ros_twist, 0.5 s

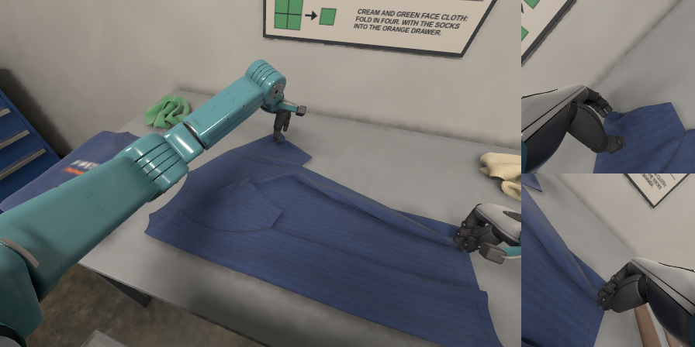R 524 -282 860, 9 0 -100, 100 0 9, 0, tips 13 37 125, 22 49 125, 2 51 126. L 724 163 880, 0 0 -100, -100 0 0, 51, tips 15 -14 124, 21 -80 125, 4 -80 125. Base. Head 20 46. Camera 181 28 1275, 66 24 -72, 34 -94 0

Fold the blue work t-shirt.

right_twist: {linear: {x: 0.000, y: 0.000, z: -0.002}, angular: {x: 0.00, y: 0.00, z: 0.00}}
right_gripper: {position: 0.000}
right_thumb: {thumb_x: 0.000, thumb_y: 0.000, thumb_z: 0.000}
right_index: {index_x: 0.000, index_y: 0.000, index_z: 0.000}
right_middle: {middle_x: 0.000, middle_y: 0.000, middle_z: 0.000}
left_twist: {linear: {x: -0.001, y: -0.001, z: -0.013}, angular: {x: 0.00, y: 0.00, z: 0.00}}
left_gripper: {position: 0.052}
left_thumb: {thumb_x: 0.000, thumb_y: 0.000, thumb_z: 0.000}
left_index: {index_x: 0.000, index_y: 0.000, index_z: 0.000}
left_middle: {middle_x: 0.000, middle_y: 0.000, middle_z: 0.000}
cmd_vel: {linear: {x: 0.000, y: 0.000}, angular: {z: 0.000}}
head: {pan: 0.00, tilt: 0.00}
